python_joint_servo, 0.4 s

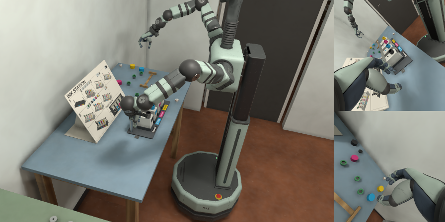R joints 149 45 18 101 35 -4 -36, 555 -362 1050, 0 0 -100, 99 -11 0, 42, tips 13 12 104, 20 67 105, 5 67 105, -9 34 55. L joints 137 44 -15 72 -35 -73 -98, 455 427 1011, 0 0 -100, 0 100 0, 39, tips 13 -14 105, 20 -65 105, 5 -65 105, -8 -34 56. Torso joints 758. Base. Camera 247 1455 1864, 5 -80 -59, -99 -12 7
right.servo_j([2.596, 0.785, 0.315, 1.760, 0.617, -0.066, -0.634])
right.gripper.move(0.042)
right.move_thumb(0.013, 0.012, 0.104)
right.move_index(0.020, 0.067, 0.105)
right.move_middle(0.005, 0.067, 0.105)
right.move_ring(-0.009, 0.034, 0.055)
left.servo_j([2.384, 0.774, -0.262, 1.254, -0.605, -1.276, -1.713])
left.gripper.move(0.039)
left.move_thumb(0.013, -0.014, 0.105)
left.move_index(0.020, -0.065, 0.105)
left.move_middle(0.005, -0.065, 0.105)
left.move_ring(-0.008, -0.034, 0.056)
torso.move(0.758)
base.move(0.000, 0.000, 0.000)

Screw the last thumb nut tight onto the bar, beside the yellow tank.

right.servo_j([2.608, 0.791, 0.310, 1.771, 0.620, -0.062, -0.636])
right.move_thumb(0.012, 0.012, 0.104)
right.move_index(0.020, 0.066, 0.105)
right.move_middle(0.005, 0.066, 0.106)
left.servo_j([2.399, 0.771, -0.277, 1.268, -0.609, -1.270, -1.715])
left.gripper.move(0.038)
base.move(0.035, -0.002, 0.173)
